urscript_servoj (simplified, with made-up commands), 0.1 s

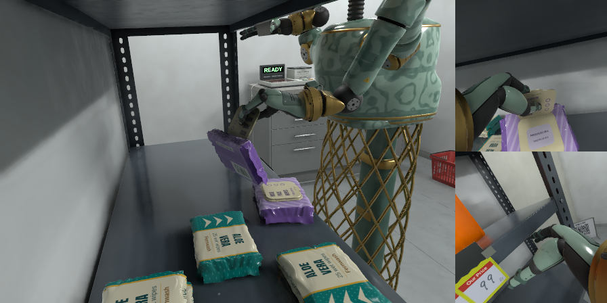R joints 166 13 75 143 85 91 33, 341 -51 356, 86 43 -28, 44 -90 0, 81, tips 13 -10 103, 18 89 104, 3 90 105. L joints 139 44 -11 122 -47 65 24, 468 251 181, 68 -49 -54, -72 -37 -58, 0, tips 13 -31 105, 19 -40 105, 4 -42 105. Torso joints 774. Camera 627 798 310, -20 -92 -33, -97 23 -5
right: servoj([2.8950, 0.2283, 1.3118, 2.4888, 1.4776, 1.5798, 0.5728])
right: rq_move(0)
right: set_thumb([0.013, -0.010, 0.103])
right: set_index([0.018, 0.089, 0.104])
right: set_middle([0.003, 0.090, 0.105])
left: servoj([2.4340, 0.7753, -0.1841, 2.1327, -0.8216, 1.1322, 0.4192])
left: rq_move(255)
left: set_thumb([0.013, -0.031, 0.105])
left: set_index([0.019, -0.040, 0.105])
left: set_middle([0.004, -0.042, 0.105])
set_torso([0.774])

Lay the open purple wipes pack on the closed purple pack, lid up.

right: servoj([2.8929, 0.2296, 1.3080, 2.4881, 1.4748, 1.5790, 0.5717])
left: servoj([2.5996, 0.8550, -0.4358, 2.1189, -1.2015, 1.1101, 0.5978])
left: set_thumb([0.019, -0.048, 0.098])
left: set_index([0.016, -0.028, 0.100])
left: set_middle([0.004, -0.038, 0.102])
